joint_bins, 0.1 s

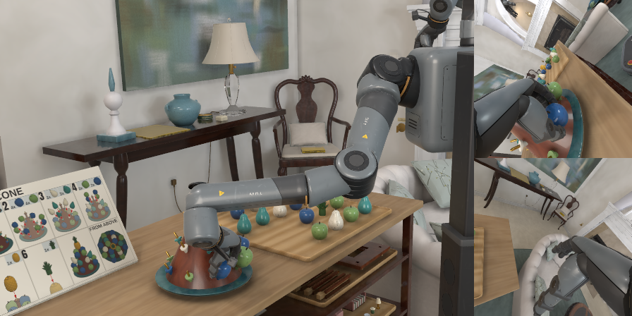R joints 84 56 -43 99 -111 99 -126, 544 -65 505, 0 0 -100, 100 0 0, 96, tips 17 -13 122, 29 106 123, 6 107 125, -18 107 121. L joints -46 23 73 71 104 -99 -130, -37 636 81, 43 19 -88, -76 60 -24, 43, tips 17 -14 124, 26 -74 125, 6 -73 125, -14 -42 56. Torso joints 750. Base. Camera -1316 632 645, 97 -3 -23, -4 -100 -4

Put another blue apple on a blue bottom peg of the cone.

128 128 128 128 128 128 128 255 128 128 128 128 128 128 128 128 128 128 128 128 128 128 128 128 128 129 129 78 128 134 128 128 125 128 128 125 129 128 128 128 128 128 128 128
